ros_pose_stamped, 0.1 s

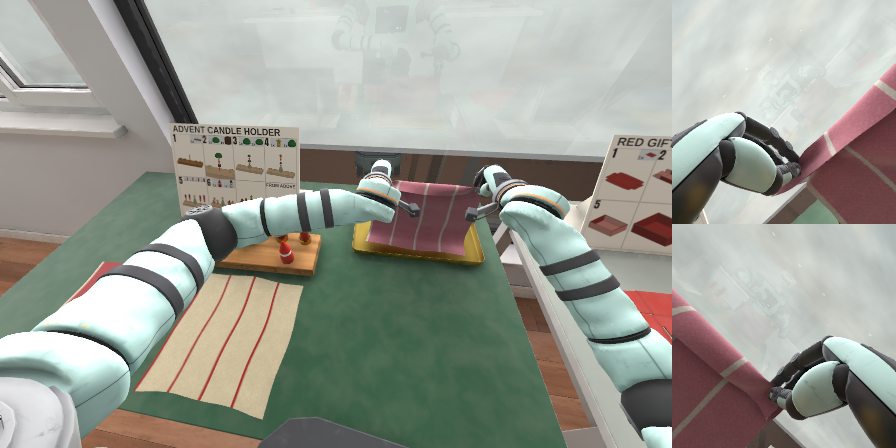R 699 -172 198, 56 6 -83, 82 9 56, 0, tips 14 38 102, 17 49 105, 3 47 104. L 676 57 197, 56 6 -83, -82 -9 -56, 0, tips 15 -38 102, 20 -48 105, 3 -48 104. Base. Head 15 38. Camera 156 22 586, 66 21 -72, 26 -97 -4
right_pose: {position: {x: 0.6990, y: -0.1725, z: 0.1978}, orientation: {x: 0.640, y: 0.711, z: 0.218, w: 0.194}}
right_gripper: {position: 0.0000}
right_thumb: {thumb_x: 0.0137, thumb_y: 0.0382, thumb_z: 0.1019}
right_index: {index_x: 0.0174, index_y: 0.0490, index_z: 0.1047}
right_middle: {middle_x: 0.0030, middle_y: 0.0466, middle_z: 0.1037}
left_pose: {position: {x: 0.6758, y: 0.0572, z: 0.1975}, orientation: {x: -0.710, y: 0.640, z: -0.197, w: 0.218}}
left_gripper: {position: 0.0000}
left_thumb: {thumb_x: 0.0150, thumb_y: -0.0377, thumb_z: 0.1022}
left_index: {index_x: 0.0197, index_y: -0.0485, index_z: 0.1045}
left_middle: {middle_x: 0.0030, middle_y: -0.0477, middle_z: 0.1044}
base: {forward: 0.0000, left: 0.0000, turn_left: 0.000}
head: {pan: 0.263, tilt: 0.662}

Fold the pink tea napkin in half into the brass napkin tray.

right_pose: {position: {x: 0.7048, y: -0.1716, z: 0.1921}, orientation: {x: 0.639, y: 0.710, z: 0.220, w: 0.198}}
right_thumb: {thumb_x: 0.0157, thumb_y: 0.0560, thumb_z: 0.0928}
right_index: {index_x: 0.0164, index_y: 0.0337, index_z: 0.0982}
right_middle: {middle_x: 0.0038, middle_y: 0.0415, middle_z: 0.1015}
left_pose: {position: {x: 0.6817, y: 0.0578, z: 0.1913}, orientation: {x: -0.709, y: 0.640, z: -0.198, w: 0.221}}
left_thumb: {thumb_x: 0.0160, thumb_y: -0.0564, thumb_z: 0.0925}
left_index: {index_x: 0.0167, index_y: -0.0347, index_z: 0.0981}
left_middle: {middle_x: 0.0040, middle_y: -0.0417, middle_z: 0.1012}
base: {forward: 0.0001, left: 0.0000, turn_left: 0.000}
head: {pan: 0.265, tilt: 0.662}
